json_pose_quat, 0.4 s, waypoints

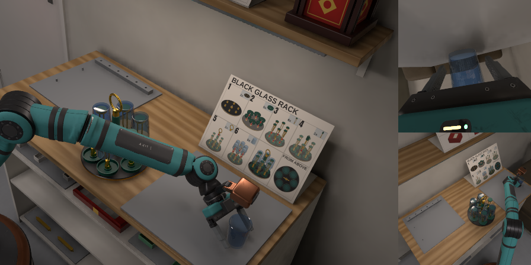R 354 -957 39, -32 -77 -55, 92 -39 0, 92. Base. Camera -449 -1083 1064, 73 27 -63, 42 -90 11
{"arm": {"position": [0.354, -0.957, 0.039], "rotation": [0.264, 0.734, 0.485, -0.395], "gripper": 0.092}, "base": [0.000, 0.000, 0.000]}

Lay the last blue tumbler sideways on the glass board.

{"arm": {"position": [0.354, -0.957, 0.038], "rotation": [0.261, 0.732, 0.487, -0.398], "gripper": 0.052}}
